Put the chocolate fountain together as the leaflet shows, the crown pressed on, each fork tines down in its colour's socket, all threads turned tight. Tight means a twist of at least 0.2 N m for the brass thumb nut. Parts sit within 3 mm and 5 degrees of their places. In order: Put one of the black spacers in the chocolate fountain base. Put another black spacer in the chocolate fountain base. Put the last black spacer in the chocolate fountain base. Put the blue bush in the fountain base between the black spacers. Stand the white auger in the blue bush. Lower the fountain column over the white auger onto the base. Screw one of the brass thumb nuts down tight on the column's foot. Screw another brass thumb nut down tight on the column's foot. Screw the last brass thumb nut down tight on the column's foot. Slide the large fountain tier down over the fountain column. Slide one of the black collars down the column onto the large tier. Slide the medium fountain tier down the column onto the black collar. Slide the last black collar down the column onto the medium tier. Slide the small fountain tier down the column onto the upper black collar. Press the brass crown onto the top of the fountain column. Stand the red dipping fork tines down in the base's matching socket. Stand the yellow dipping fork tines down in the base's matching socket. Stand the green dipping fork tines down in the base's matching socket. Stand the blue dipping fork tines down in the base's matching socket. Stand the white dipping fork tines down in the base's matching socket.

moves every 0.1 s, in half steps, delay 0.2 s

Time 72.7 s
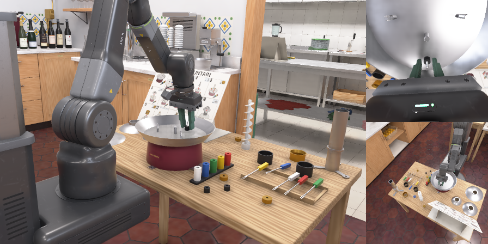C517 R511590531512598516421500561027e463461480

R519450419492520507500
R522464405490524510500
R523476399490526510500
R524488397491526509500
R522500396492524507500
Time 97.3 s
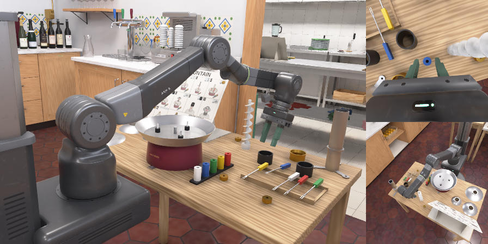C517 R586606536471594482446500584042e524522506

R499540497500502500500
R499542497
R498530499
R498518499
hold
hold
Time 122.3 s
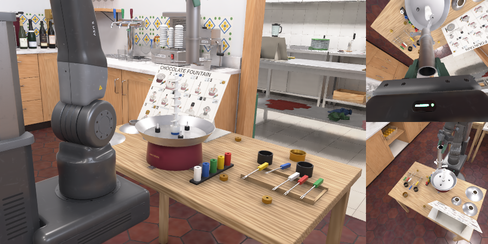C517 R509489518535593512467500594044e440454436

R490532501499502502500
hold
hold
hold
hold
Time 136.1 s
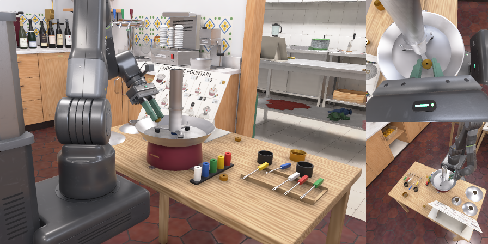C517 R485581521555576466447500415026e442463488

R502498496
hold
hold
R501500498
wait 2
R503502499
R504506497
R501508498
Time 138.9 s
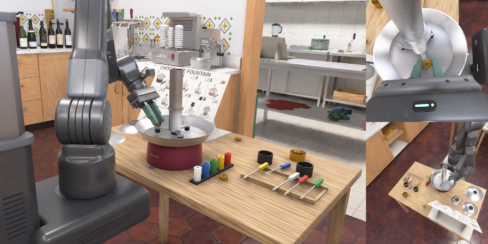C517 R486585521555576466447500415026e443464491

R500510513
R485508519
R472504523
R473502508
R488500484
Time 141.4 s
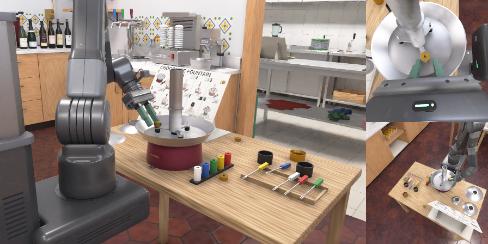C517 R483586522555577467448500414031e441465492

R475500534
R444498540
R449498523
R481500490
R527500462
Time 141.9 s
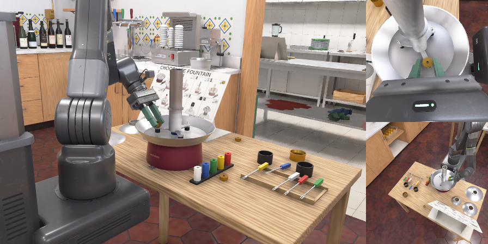C517 R484586523555576465447499415030e441466494

R557500458
R551500473
R520498504
R476498532
R444500540
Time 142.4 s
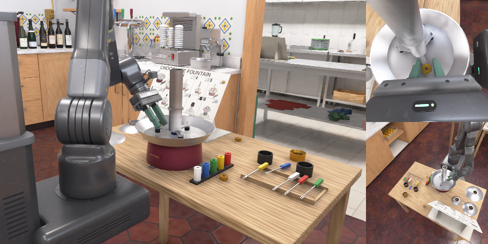C517 R489586519555577466448500415030e444464492

R449500523
R481500490
R527498462
R557498458
R551500473
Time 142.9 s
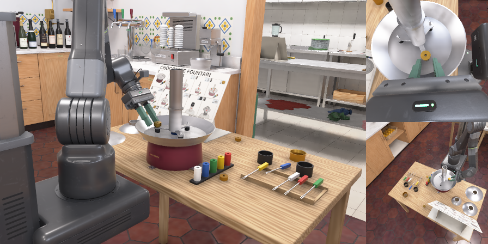C517 R481586523555576466448500415031e440465493

R520500506
R473500533
R444498540
R452498522
R481498490
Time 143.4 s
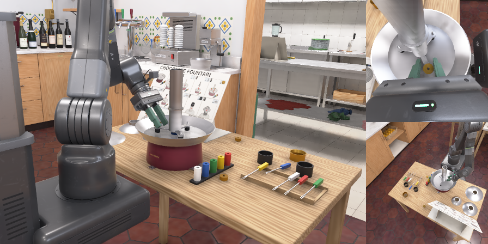C517 R487586521555576465447499415031e443465493

R525500461
R557500458
R551500473
R520500504
R473500533
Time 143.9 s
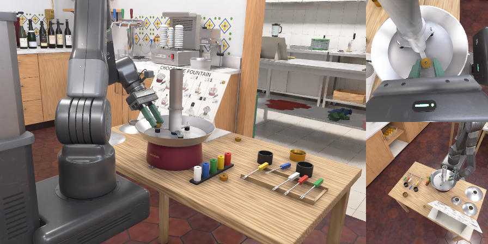C517 R487586520555577467448500415031e443464492

R444498540
R450498521
R481500490
R526500464
R557500458
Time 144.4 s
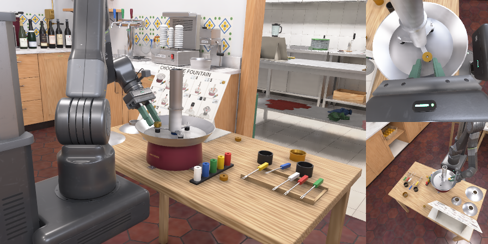C517 R481586524555576466447500415030e440466494

R551500473
R520498504
R473498533
R444500540
R449500523
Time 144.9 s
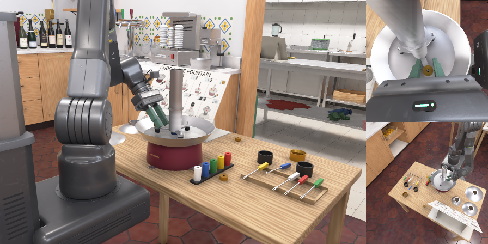C517 R490586519555577466447500415030e444465492

R477500492
R524498463
R557500458
R554500472
R527500501
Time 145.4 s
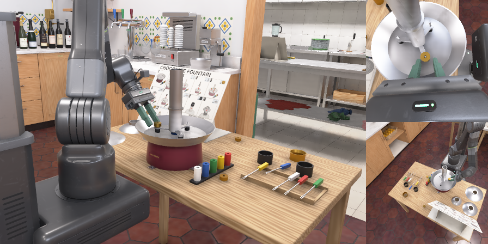C517 R483586522555576467448500414031e441465492

R493500521
R474500522
R474502515
R485500503
hold
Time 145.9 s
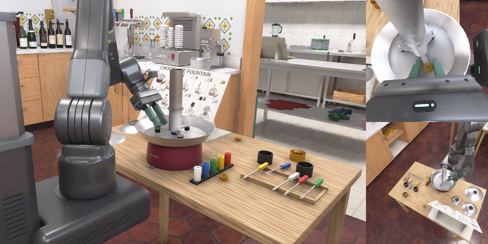C517 R487586521555576465447499415030e443465493

hold
R500500496502500501470
hold
R502498496500502500500
R500498496500516500500
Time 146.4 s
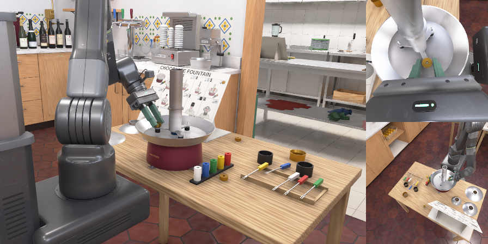C517 R485586521555577466447500415030e442465493

R500498496500530500500
R500498496500536500500
R500498496500538500500
R500498496500538500500
R500498496499538497500
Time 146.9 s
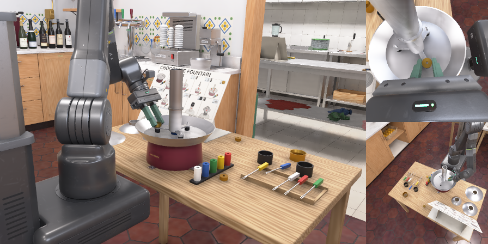C517 R485586521548577458434500425025e444466495

R498498495499540497500
R498498495500540500500
R497498496500538500500
R497500496500536500500
R499500497500536500500
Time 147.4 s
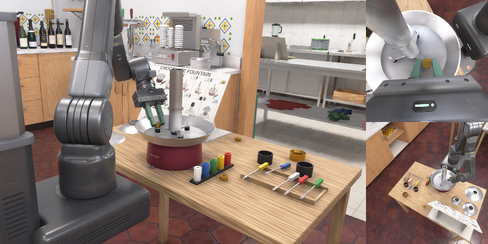C517 R485586521532576444413500451026e448469500

R499500497502534501500
R499500497503522499500
hold
hold
R499498497500514500500
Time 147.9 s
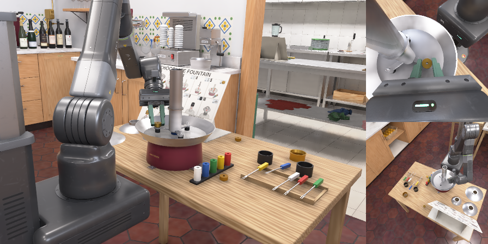C517 R485586520515576437403500477025e453471503

R499500497500524500500
R499500497500530500500
R499500497500530500500
R499500497501530498500
R498500499501528498500
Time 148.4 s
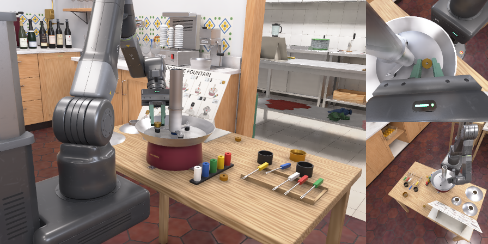C517 R484586520506576436400500490026e455472504

R498498499500518500500
hold
hold
hold
hold
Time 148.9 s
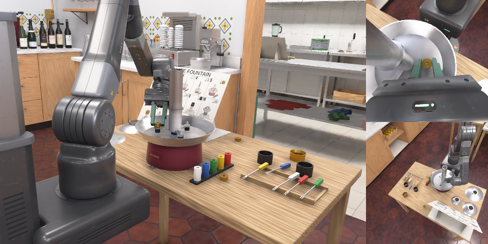C517 R484586520494576436400500508026e458472504

hold
hold
R499498497
hold
hold
R499498497500500500510
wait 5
R499500497500486500500
R501500498500474500500
R501498498500468500500
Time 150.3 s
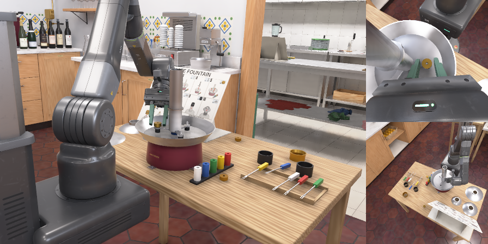C517 R484586520494576436400500508036e458472504

R502498496500468500500
R502498496500468500500
R501500498502472501500
R501500498503482499500
R501498498
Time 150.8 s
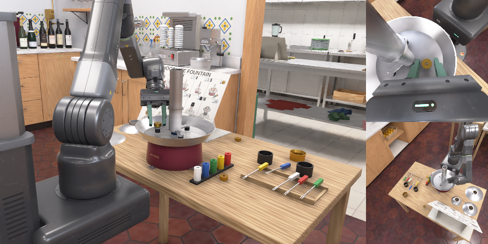C517 R484586520512576436402500481036e453471503

R501498498500500500500
R501500498500500500464
R501500498500500500500
R499498497
hold
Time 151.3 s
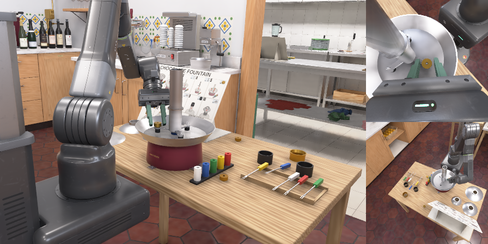C517 R485586520518577438404500473036e452470502

hold
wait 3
R499498497500508500500
R499498497500516500500
R497498496500520500500
R501498498500500500500
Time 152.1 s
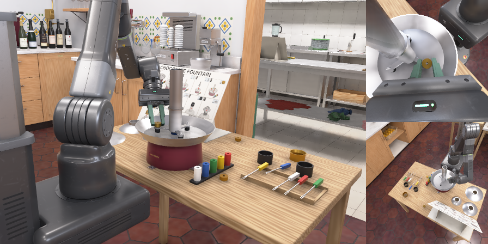C517 R485586520517576438403500474025e452471503

hold
hold
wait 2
R499498497500498500511
hold
hold
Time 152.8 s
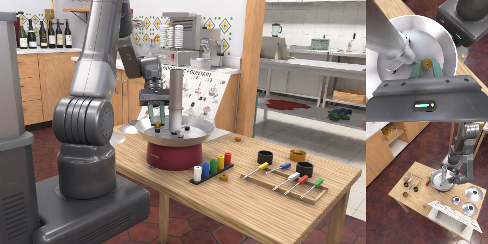C517 R485586520515576437403500477025e453471503

hold
R501498498500500500505
R502480501500502500500
R503452504502506501500
R502448513502516501500
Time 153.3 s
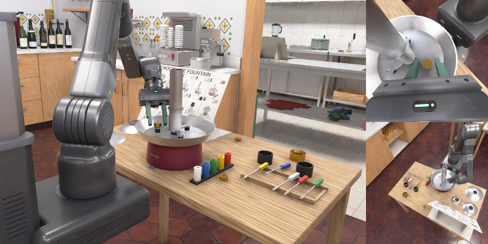C517 R485586520515576437403500477041e452471503

R503464524500528500500
R504480530500536500500
R505484532503536499500
R505482532503536499500
R505482532502536501500
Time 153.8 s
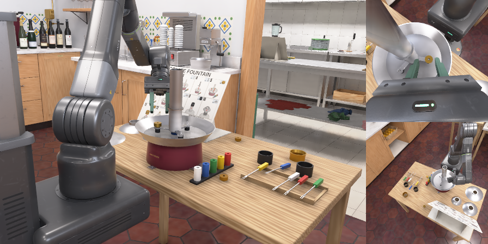C517 R486576526501577436400500499041e455470500

R506484531502538501500
R508484532503538499500
R514486528501536498500
R522488523500536500500
R530492516502536501500
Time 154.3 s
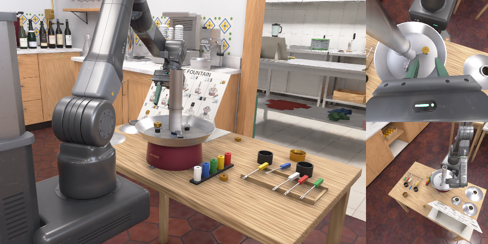C517 R488571536479578441406500533041e462472503

R537494511503536499500
R546496507501536498500
R554498504501536498500
R564504498503536499500
R572506493503536499500
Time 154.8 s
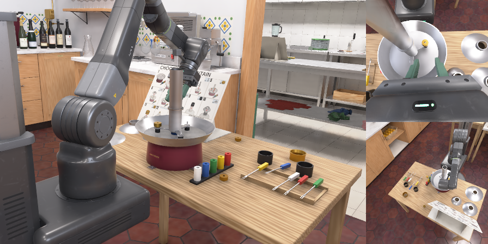C517 R498570540461579452423501563041e471476504

R578508490501536498500
R582512487500536500500
R583516490500536500500
R581520498500536500500
R575524509501536498500
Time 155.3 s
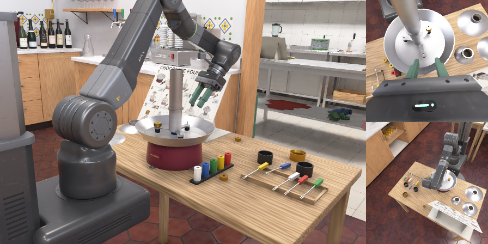C517 R519572538448579469449500586041e487481503

R571530516500536500500
R566534524500536500500
R564538532500536500500
R560542541500536500500
R556546548502536501500
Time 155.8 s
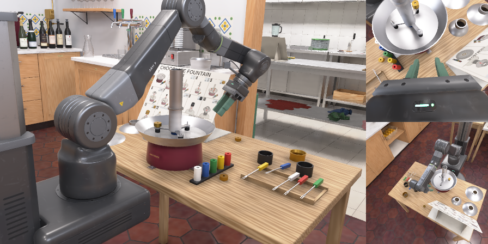C517 R539580543440579488481500598041e503492503

R551550557501538503500
R547554564501538503500
R545556568501536503500
R545556568502536501500
R539550562502532501500
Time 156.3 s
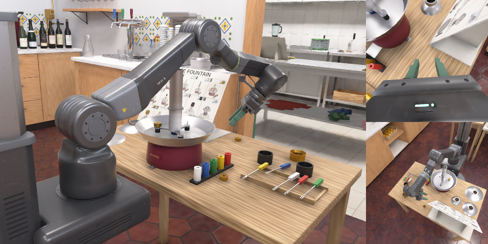C517 R554594558437578509515501599041e516510507

R532540551502526501500
R520524531502518501500
R505508512
hold
hold
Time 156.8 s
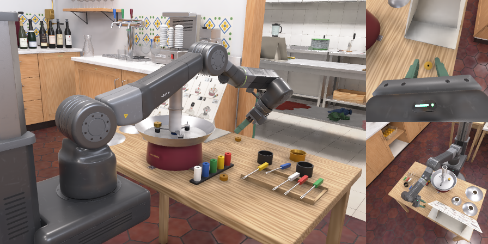C517 R563605571440576524538501593041e523527511

hold
hold
hold
R497498501
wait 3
R498518499
R498538499501502498500
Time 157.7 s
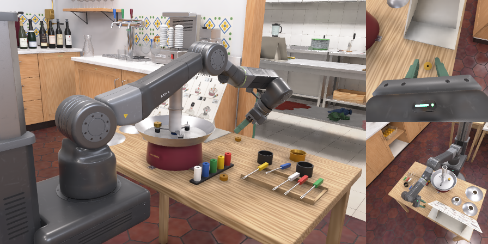C517 R563605571440576524538500593041e523527511

R500544500
R499532497
R498518499
hold
hold
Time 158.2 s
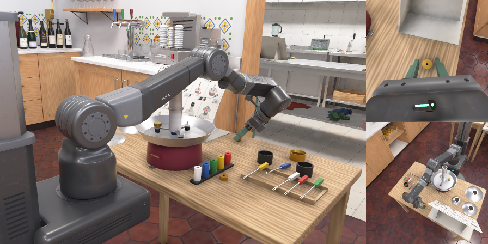C517 R563614571441577525539500592041e524531511

R498498499498500499460
hold
R498498499500500500500
hold
hold
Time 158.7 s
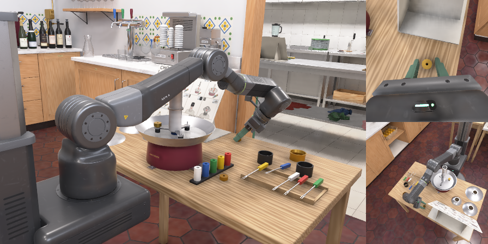C517 R563614571441577525539500592041e524531512

hold
R497492496
R493466492500494500500
R487436486500488500500
R474414472500476500500
R461408459500466500500
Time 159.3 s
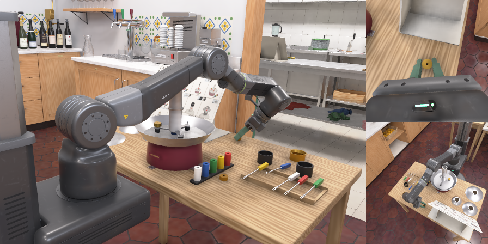C517 R563611570440577524537500593025e523529511

R450414450499462497500
R441424445499460497500
R436434443499460497500
R433440439498460499500
R430444440499460497500
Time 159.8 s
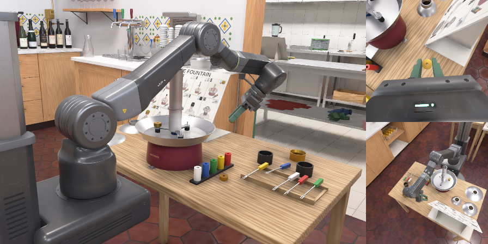C517 R552589559438578506509499600025e515510508

R430444440499462497500
R430444440499462497500
R432446441501460498500
R432456445500460500500
R433470451500460500500
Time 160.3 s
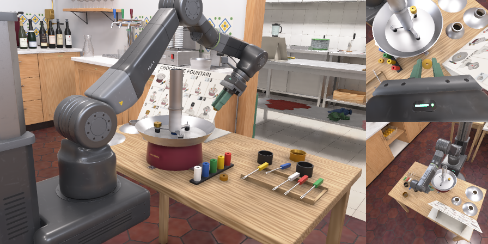C517 R534574543442579484473500596025e499489503

R435492460499460502500
R436510470495462504500
R443528479495464504500
R450542482497468505500
R467552489498480504500
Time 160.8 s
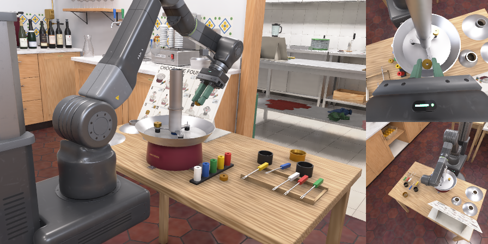C517 R516569531451579463440500580025e485477499

R485554494497492501500
R495534497500498500500
hold
hold
R501498498500500500500
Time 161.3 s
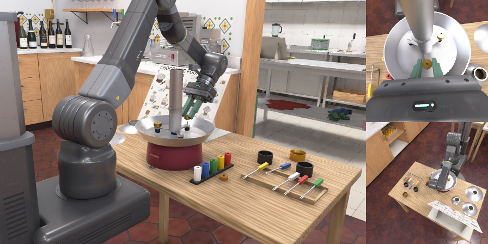C517 R509581529455576453428500569025e482480504

hold
R499502497
R497506496
R496508498
R498508499
